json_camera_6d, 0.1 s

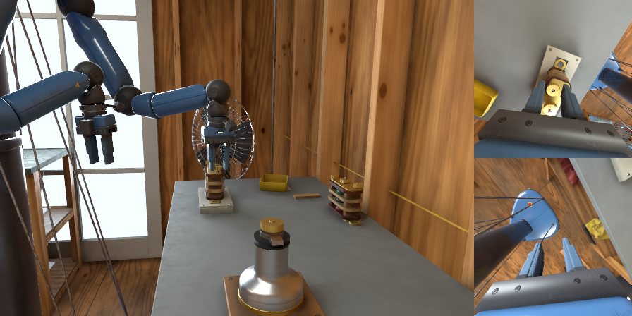R -374 3 960, 5 96 26, 95 4 -30, 38. L -57 24 1071, -1 98 20, -96 5 -28, 34. Base. Camera 1227, 0 -98 -20
{"right": {"position": [-0.374, 0.003, 0.960], "rotation": [0.303, -0.265, 0.916, 0.952, 0.035, -0.304], "gripper": 0.038}, "left": {"position": [-0.057, 0.024, 1.071], "rotation": [0.286, 0.190, -0.939, -0.958, 0.052, -0.282], "gripper": 0.034}, "base": [0.000, 0.000, 0.000]}

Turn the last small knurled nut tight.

{"right": {"position": [-0.374, 0.003, 0.960], "rotation": [0.303, -0.265, 0.916, 0.952, 0.035, -0.304], "gripper": 0.038}, "left": {"position": [-0.057, 0.024, 1.071], "rotation": [0.692, 0.145, -0.707, -0.721, 0.136, -0.679], "gripper": 0.020}, "base": [0.000, 0.000, 0.000]}
